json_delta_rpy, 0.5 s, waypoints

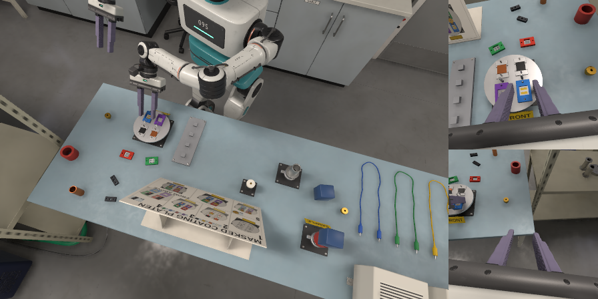R 412 -318 191, 56 10 -82, 17 -99 0, 44. L 499 -27 71, 53 21 -82, 36 -93 0, 44. Base. Camera 730 529 910, -34 -22 -92, -62 78 4

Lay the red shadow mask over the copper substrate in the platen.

{"right": {"position": {"x": -0.1, "y": 0.1, "z": 0.1}}, "left": {"position": {"x": 45.8, "y": 8.9, "z": 30.2}, "rotation": {"roll": 0.1, "pitch": 0.0, "yaw": -21.9}}, "base": {"forward": -0.2, "left": 0.0, "turn_left": 0.0}}
